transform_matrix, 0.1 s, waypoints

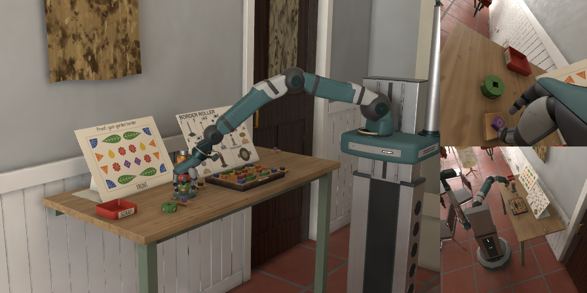R 626 -465 55, -3 -3 -100, 80 -60 -1, 17, tips 15 24 125, 15 69 126, 6 43 74. Base. Camera 1977 936 674, -72 -65 -23, -67 74 0
matrix: 0.602 0.798 -0.032 0.626 0.797 -0.603 -0.030 -0.465 -0.043 -0.007 -0.999 0.055; gripper: 0.017; thumb: 0.015 0.024 0.125; index: 0.015 0.069 0.126; middle: 0.006 0.043 0.074
base: 0.000 0.000 0.000

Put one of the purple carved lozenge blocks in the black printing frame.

matrix: 0.611 0.791 -0.030 0.627 0.791 -0.612 -0.031 -0.463 -0.043 -0.005 -0.999 0.035; gripper: 0.016; thumb: 0.015 0.025 0.125; index: 0.015 0.068 0.126
base: -0.001 0.000 0.000
